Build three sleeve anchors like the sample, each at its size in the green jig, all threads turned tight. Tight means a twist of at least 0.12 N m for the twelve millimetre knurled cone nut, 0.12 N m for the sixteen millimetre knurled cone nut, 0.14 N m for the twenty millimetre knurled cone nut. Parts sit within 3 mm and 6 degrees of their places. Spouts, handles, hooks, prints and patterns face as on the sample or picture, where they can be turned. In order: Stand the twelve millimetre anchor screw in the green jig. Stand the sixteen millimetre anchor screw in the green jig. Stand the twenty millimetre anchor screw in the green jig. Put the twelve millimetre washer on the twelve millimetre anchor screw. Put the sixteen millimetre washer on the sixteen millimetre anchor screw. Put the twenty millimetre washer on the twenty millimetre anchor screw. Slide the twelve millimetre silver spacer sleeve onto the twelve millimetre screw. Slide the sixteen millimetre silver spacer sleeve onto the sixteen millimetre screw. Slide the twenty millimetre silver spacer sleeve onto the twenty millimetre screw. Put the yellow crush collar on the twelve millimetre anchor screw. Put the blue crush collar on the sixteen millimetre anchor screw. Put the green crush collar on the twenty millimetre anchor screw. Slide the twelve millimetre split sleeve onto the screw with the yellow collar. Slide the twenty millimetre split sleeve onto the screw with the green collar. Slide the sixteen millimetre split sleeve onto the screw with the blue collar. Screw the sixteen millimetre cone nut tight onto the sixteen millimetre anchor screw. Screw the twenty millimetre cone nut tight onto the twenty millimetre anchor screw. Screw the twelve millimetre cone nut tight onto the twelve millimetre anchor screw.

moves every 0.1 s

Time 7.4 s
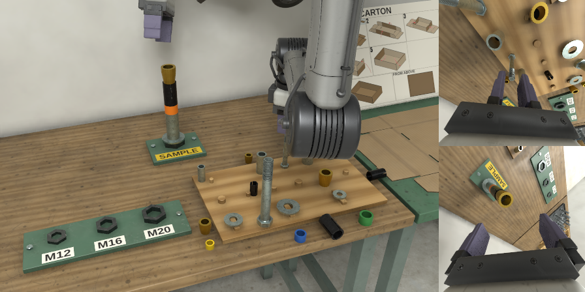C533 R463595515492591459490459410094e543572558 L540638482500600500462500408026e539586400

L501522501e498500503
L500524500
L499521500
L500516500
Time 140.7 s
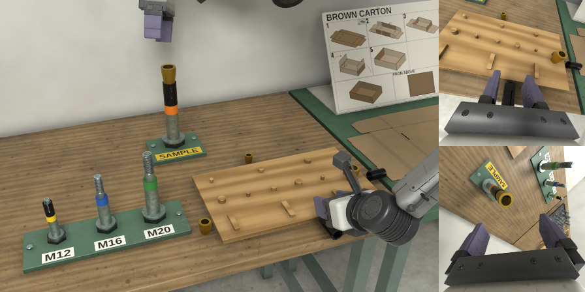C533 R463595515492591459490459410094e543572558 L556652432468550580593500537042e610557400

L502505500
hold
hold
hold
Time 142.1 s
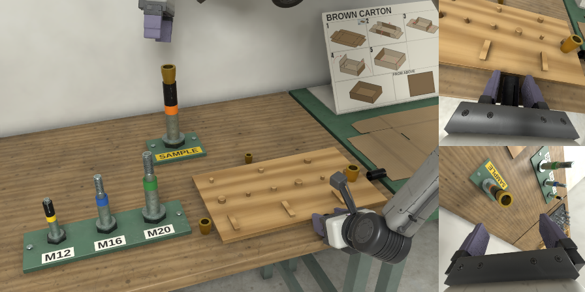C533 R463595515492591459490459410094e543572558 L556663433470550581594500534042e602565402

hold
L499501499500500500500
hold
hold
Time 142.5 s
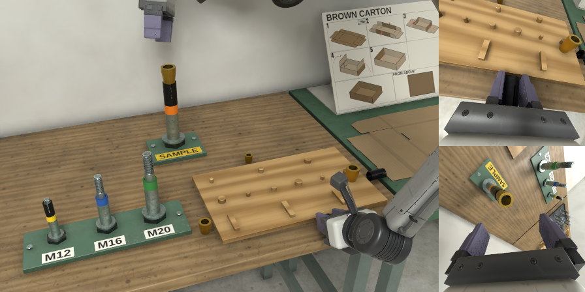C533 R463595515492591459490459410094e543572558 L556663433470550582594500534028e602565401

hold
L499489500499500500493
L497477500499500500504
L489468501498502499500
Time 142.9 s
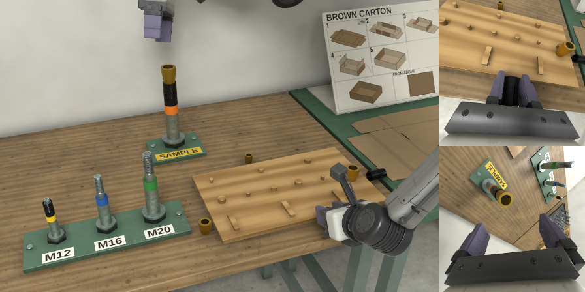C533 R463595515492591459490459410094e543572558 L556658433471551581594500534028e606562400

L478467502496504498500
L472474503491508498500e502490481
L473484503487510497500e494497481
L474489503486511497500e489502481
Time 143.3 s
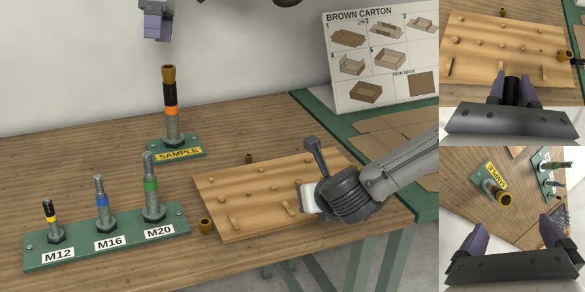C533 R463595515492591459490459410094e543571558 L546648434481562576597500524028e607557393

L474489502486512498500e487506484
L474489501485512498500
L475489501485511498500
L475489501485511499500
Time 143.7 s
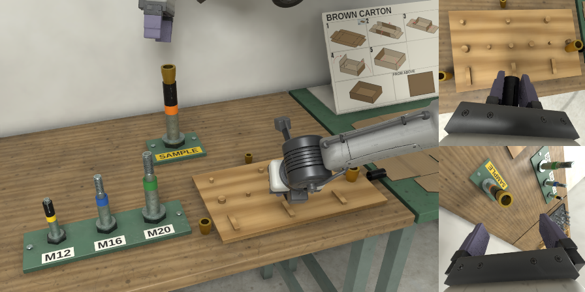C533 R463595515492591459490459410094e543571558 L533642435497579561600500504028e601561387

L474489501485512500500
L473489501484512501500
L473489500484512502500
L474489501485512502500
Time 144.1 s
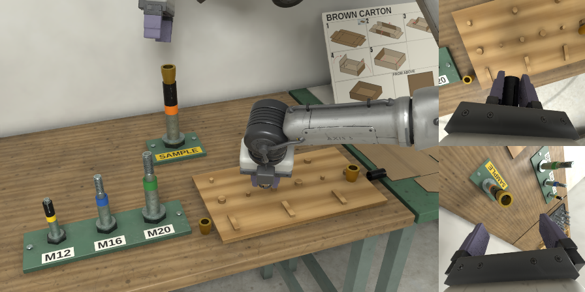C533 R463595515492591459490459410094e543571558 L522637435505591540599501486028e592567387

L474488500485512502500
L473488501486511503500
L472488501486512504500
L472488501486512505500
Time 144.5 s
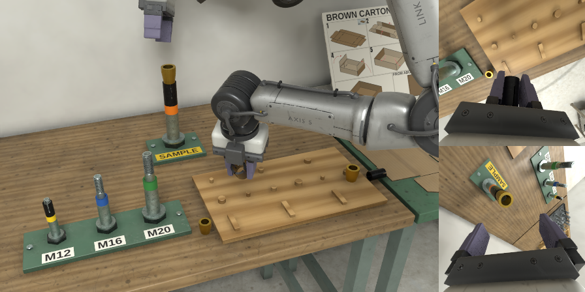C533 R463595515492591459490459410094e543571558 L510632435506598519595500469028e580575387

L472488500486512505500
L473488500486512506500
L472487501486512507500
L472487501486511507500
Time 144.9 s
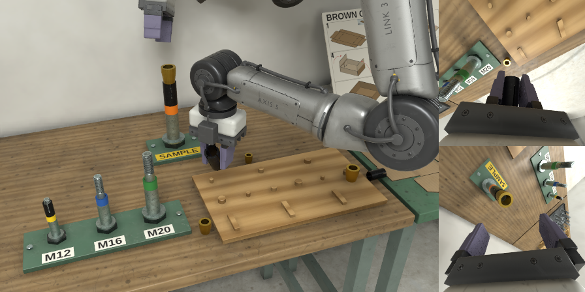C533 R463595515492591459490459410094e543571558 L498627435498600497588501452028e566580388

L471487502487511507500
L471487502487512508500
L471486501488512509500e467504497
L471486501488512510500e467502496
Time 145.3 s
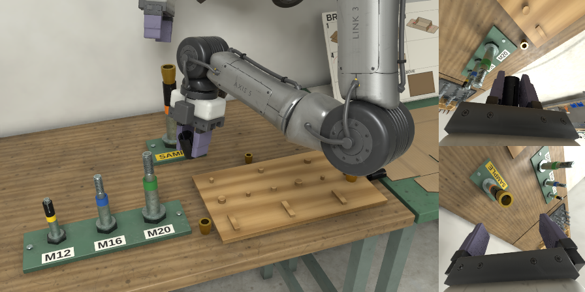C533 R463595515492591459490459410094e543572558 L485621436483596480578500438028e552582388

L470486501489512510500e469501497
L470486503489512510500e471499498
L470486503490511510500e472499499
L470490503493508508500e475499501
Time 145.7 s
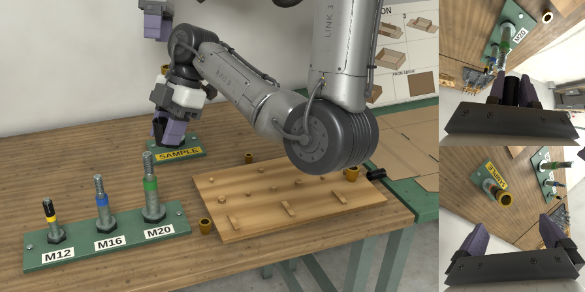C533 R463595515492591459490459410094e543571558 L472615437465589469566500425028e539582386

L472495503496505505500
L482505502498503503500
L493513501
L500511500
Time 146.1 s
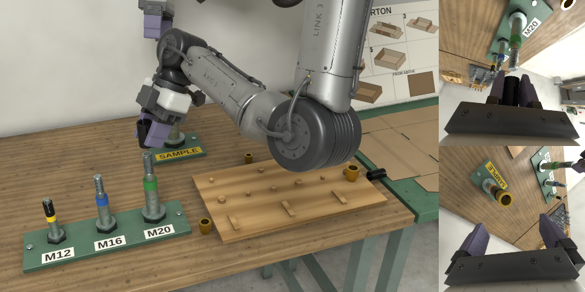C533 R463595515492591459490459410094e543571558 L466618437461586468564500423028e534582388

L501505500
L500502500
hold
hold
L500500500
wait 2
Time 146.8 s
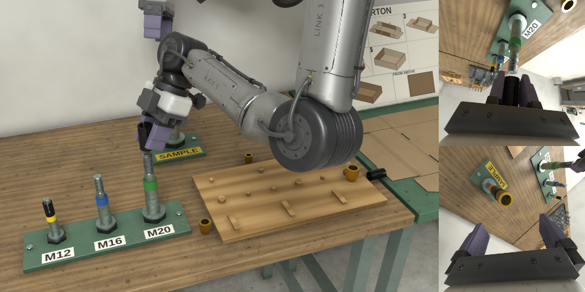C533 R463595515492591459490459410094e543571558 L466619437461586468564500423028e534583388

L500505500
L500510500500499499500
L501510500
L500508500501500500500
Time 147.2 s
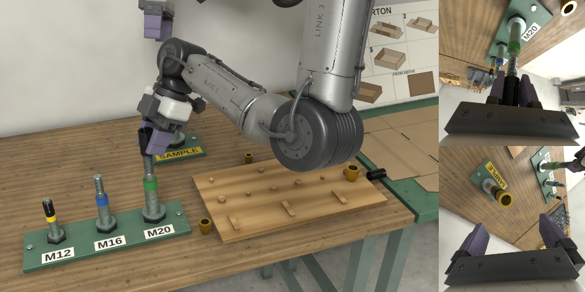C533 R463595515492591459490459410094e543571558 L466622437462587468564500423028e535583389

hold
hold
L500500501
hold
L500501500
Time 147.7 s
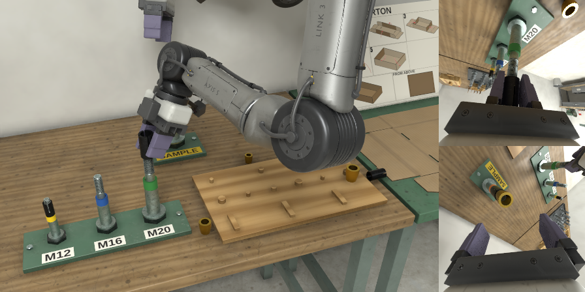C533 R463595515492591459490459410094e543571558 L466624437462587469564500423028e535583388

L500507500
L500515500
L501523501e500501502
L501527500
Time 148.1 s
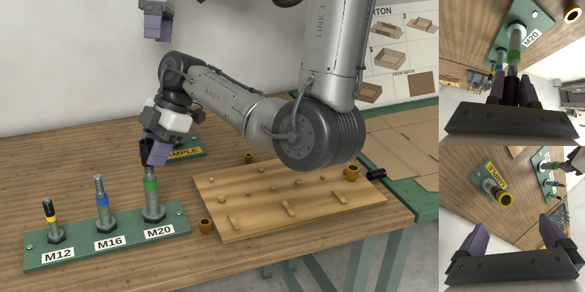C533 R463595515492591459490459410094e543571558 L466630437462587468564500423028e535583389

L500524500
L500518500500500500511
L500509500
L500503500
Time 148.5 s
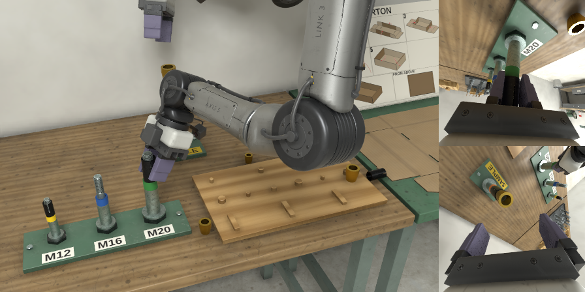C533 R463595515492591459490459410094e543572558 L466638437462587468564500423028e536584391

hold
hold
hold
hold
hold
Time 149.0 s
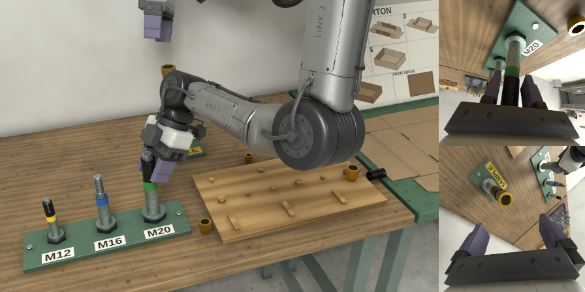C533 R463595515492591459490459410094e543572558 L466638437462587468564500423039e536584391

L504491503
L509480507
L517470512
L525466515e509501501
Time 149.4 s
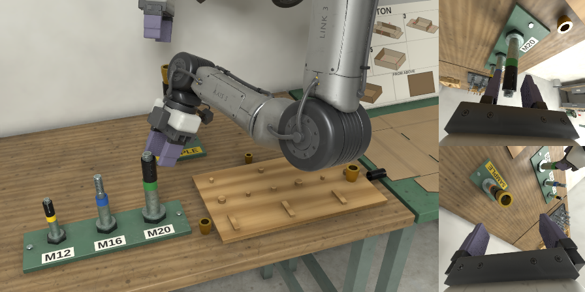C533 R463595515492591459490458410094e543572558 L470630440462587468564500423039e538584391

L536475517500501499500
L544488516500502499500
L550501514501503498500
L551508513502504497500e530497496
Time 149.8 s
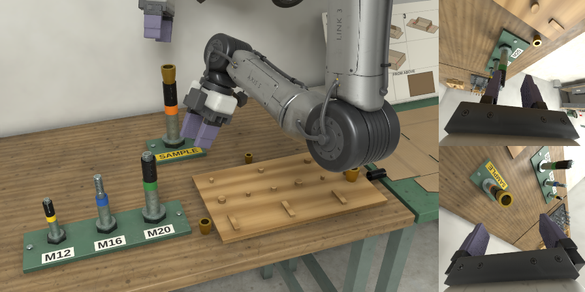C533 R463595515492591459490459410094e543572558 L490624448463588471561500421039e548584391

L551511512502504497500e528495495
L551511512502504497500e528495496
L551512513502505497500e528495498
L551512513502505497500e527494499
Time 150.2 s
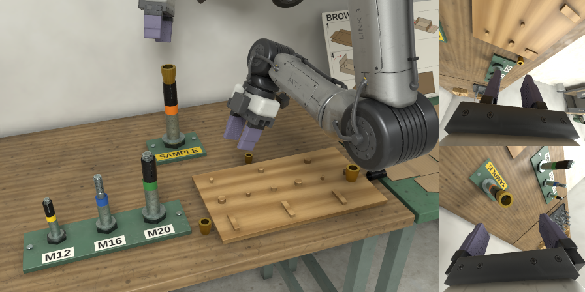C533 R463595515492591459490459410094e543572558 L509628453464590476557500418039e560582390

L551511513502504497500e526493499
L551511512502504497500e525493500
L550511512502505497500e524494501
L551511512502505497500e523494502
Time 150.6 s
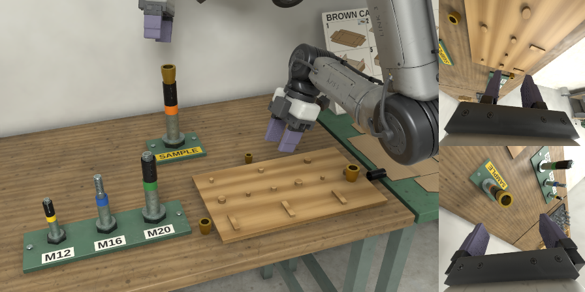C533 R463595515492591459490459410094e543571558 L534634459467592481550500413039e571579390

L551511512502504497500e522493503
L551511512502504496500e520493505
L550511513501505496500
L550511512501505497500
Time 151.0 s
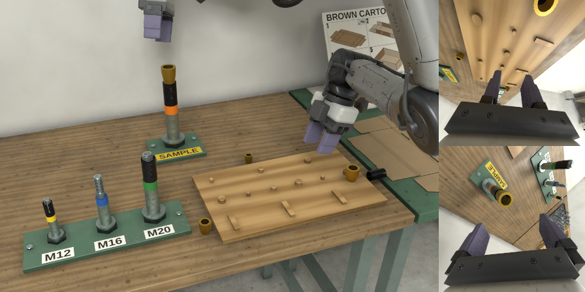C533 R463595515492591459490459410094e543571558 L556639465470594485544500410039e580576392

L551511513502505497500
L551511512502505496500e516494509
L551511512501504496500e515495511
L550511512501504497500e515495513
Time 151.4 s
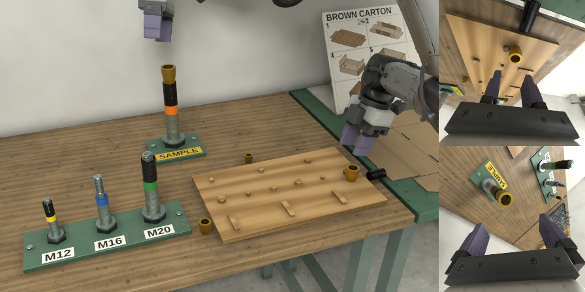C533 R463595515492591459490459410094e543571558 L578644470474596489538500407039e588574397

L549514512501503498500e515496516
L543517510501502498500
L527519506
L511518502
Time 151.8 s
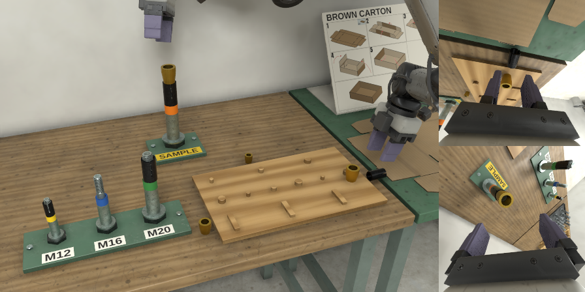C533 R463595515492591459490459410094e543572558 L594651474475596491535500406039e593573404

L501513500
L500506500
hold
hold
hold
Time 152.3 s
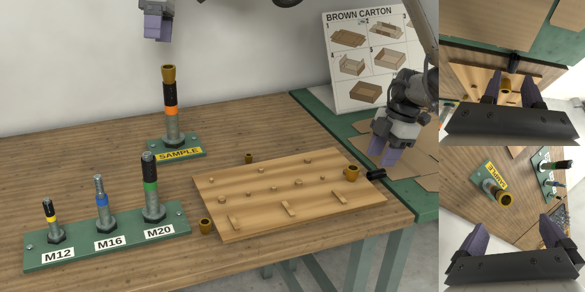C533 R463595515492591459490459410094e543572558 L594653474476597491535500406039e592573406

L499507500500501500500
L499515500
L499521500
L500523500
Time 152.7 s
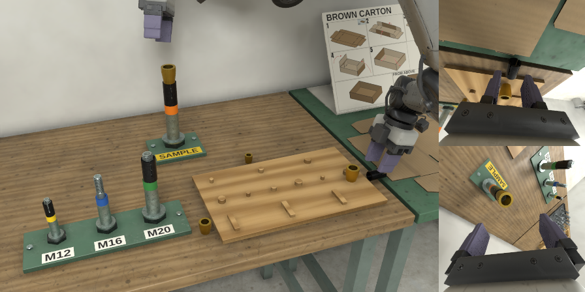C533 R463595515492591459490459410094e543572558 L594658474475596491535500406039e591574408

L500521500
L500516500
L500508500
hold
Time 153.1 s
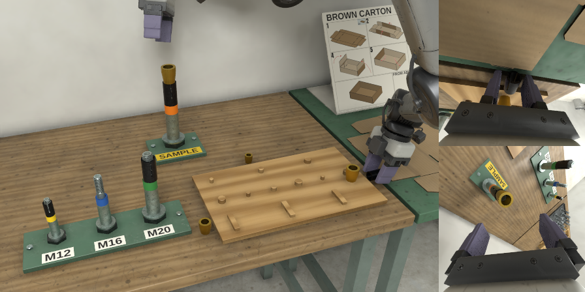C533 R463595515492591459490459410094e543572558 L594666474475596491535500406039e589576412

L500500500
L500500500500500500479
hold
hold
hold
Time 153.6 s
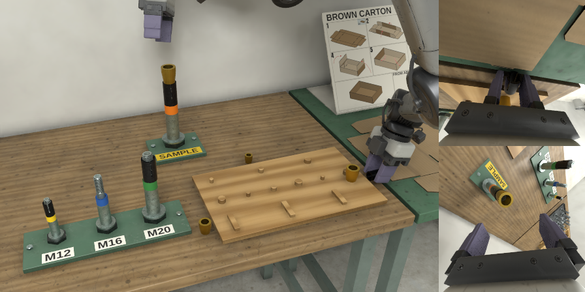C533 R463595515492591459490459410094e543572558 L594666474475597491535500406028e589576412

hold
hold
hold
L500500500500500500493
L500500500500500500504
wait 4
L500489500e500499493
L498477499
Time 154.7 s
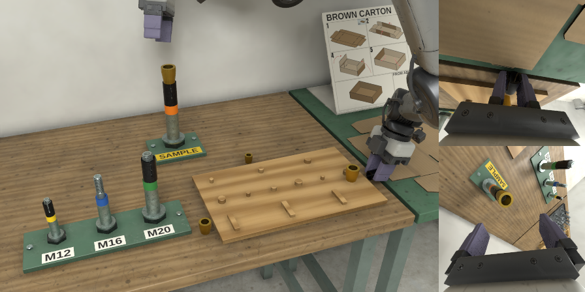C533 R463595515492591459490459410094e543572558 L593664474475596491535500406023e589576411

L492466497500500499500
L483461494500498498500
L471467491502493496500
L463479489503489494500e491499475
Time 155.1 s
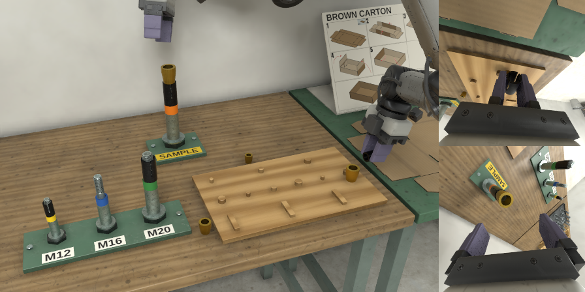C533 R463595515492591459490459410094e543572558 L587649472480598491539500408023e591573400

L463486489504486492500e488501479
L466488490505485491500
L469488490506485491500
L470489491507485491500
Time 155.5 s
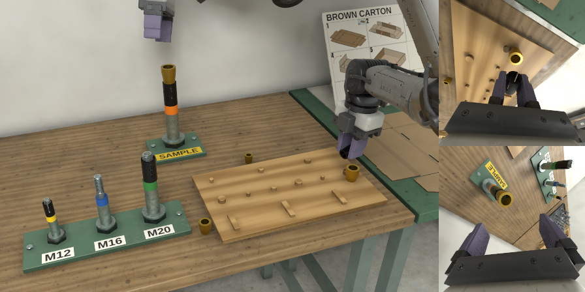C533 R463595515492591459490459410094e543572558 L572644467494600496558500418023e587573392

L469489492507484492500
L468488491507484492500
L469488491508485492500e490499486
L469488491508485493500e489499486
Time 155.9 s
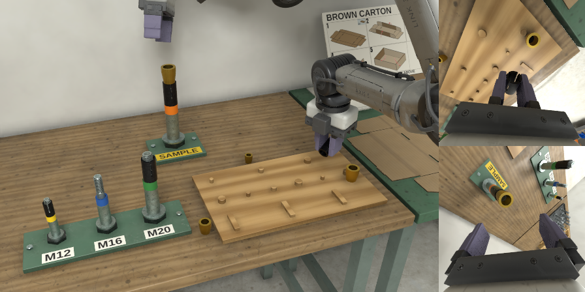C533 R463595515492591459490459410094e543571558 L558638463507599508575500434023e583572385

L468488492508484494500e490499487
L468488493509484494500
L467488493510485495500
L468488492510485495500
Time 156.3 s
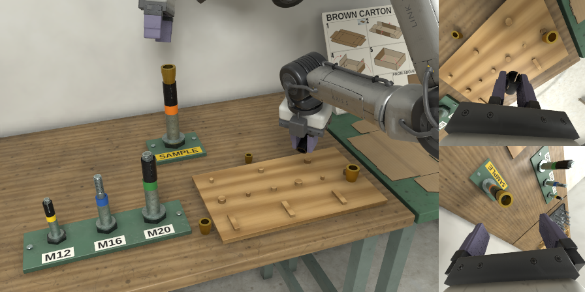C533 R463595515492591459490459410094e543571558 L544633459512597523588500453023e579571380

L468488492510485496500
L467488492510485496500
L467487492510485497500
L467487492510484497500
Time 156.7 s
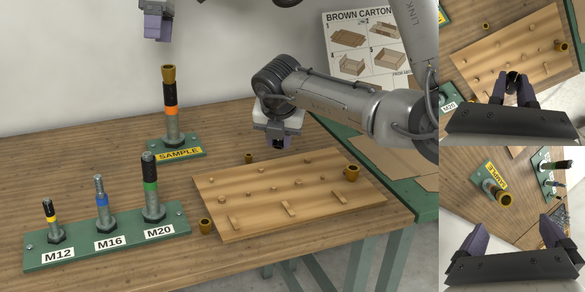C533 R463595515492591459490458410094e543571558 L530628456510591540597500475023e577570376

L467488492510484498500e493497490
L466487492511485499500e493497491
L465487491511485500500e496498494
L466487492511485500500
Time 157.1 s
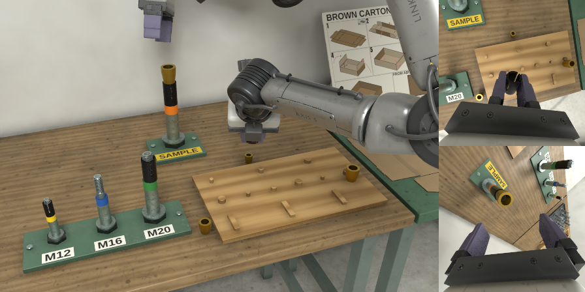C533 R463595515492591459490458410094e543571558 L515622452501583556600500498023e574569372

L466488492511485501500
L465488491511485501500
L465489491511484502500
L464491491511484503500
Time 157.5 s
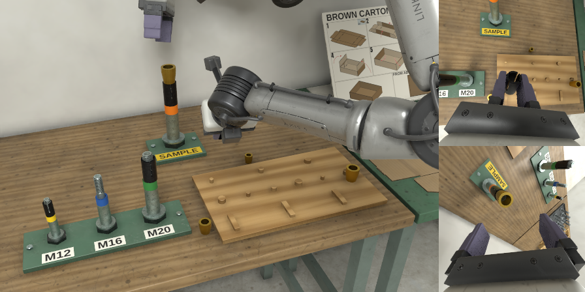C533 R463595515492591459490458410094e543572558 L500617448486573567598500521023e574570372

L464492491510484503500
L463493490510485503500
L463495490510485504500
L463497489510484505500
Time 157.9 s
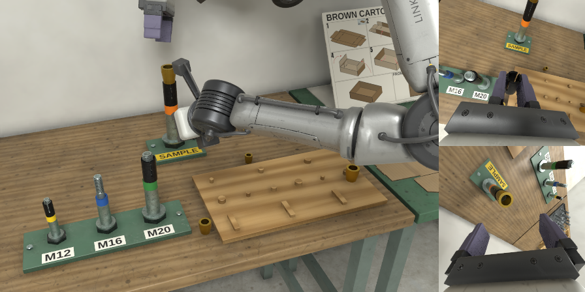C533 R463595515492591459490459410094e543572558 L484614444466561572590499543023e572572375

L463498489509484506500
L463500489509484507500
L463501489509485507500
L463502488508485507500
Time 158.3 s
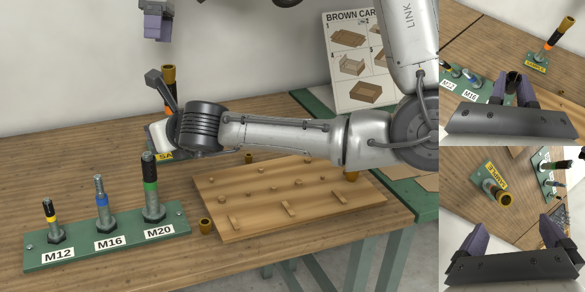C533 R463595515492591459490459410094e543572558 L468614439445546569578500563023e570576382

L463503488508484507500
L463504488508484508500
L461505487507485508500
L459505486505487507500
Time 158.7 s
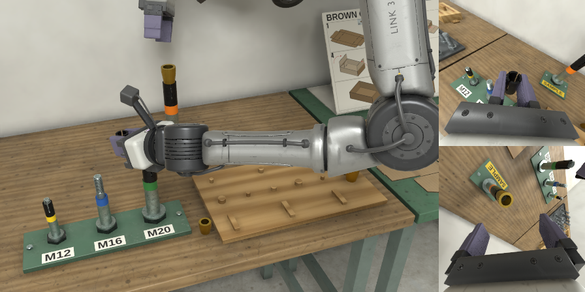C533 R463595515492591459490459410094e543572558 L452616433425531559562500579023e563581389

L465508488503491505500
L474513492
L486516495
L495516498500500500500
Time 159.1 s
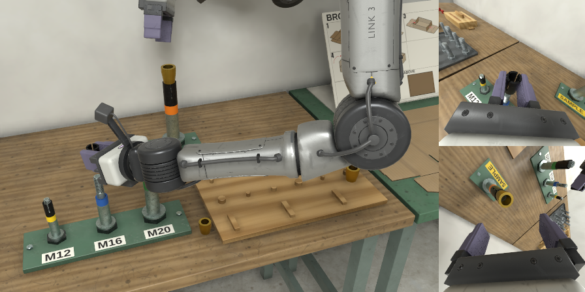C533 R463595515492591459490459410094e543572558 L440620429419526553555500583023e555585395

L501512500
L501506501
L500502500
hold
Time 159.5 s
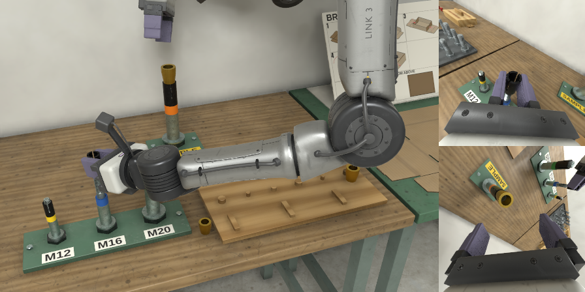C533 R463595515492591459490459410094e543572558 L440624430419526553555500583023e554585398

hold
L500500500
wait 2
L500505500500498499500
L500510501499496499500
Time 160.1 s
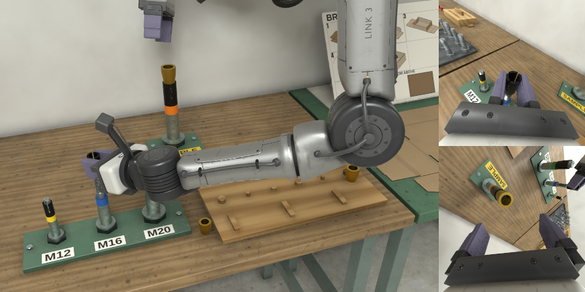C533 R463595515492591459490459410094e543572558 L440625429419526552554500584023e554585398

L500511501
L500508500
L500505499
hold
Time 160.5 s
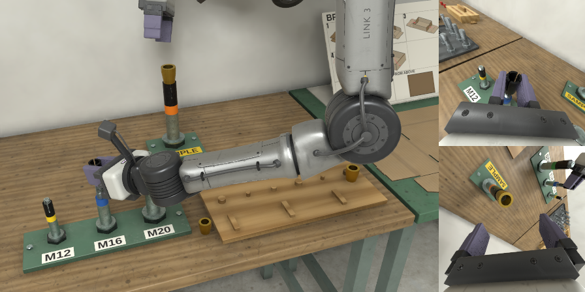C533 R463595515492591459490459410094e543572558 L440628430418527550552500585023e554586401

hold
hold
L499510500
L499521500
